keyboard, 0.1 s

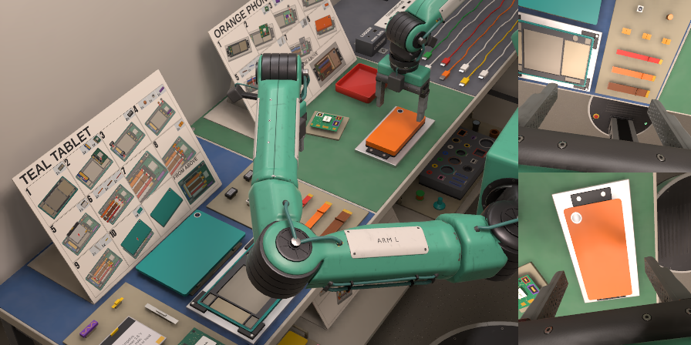R 278 1229 1604, -1 100 1, 82 1 -58, 94. L 1 1091 1265, 0 100 0, 54 0 84, 110. Base. Camera 1318, -3 66 75, 100 4 0

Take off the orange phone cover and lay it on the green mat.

R> d3 w5 B 0 3 0.2
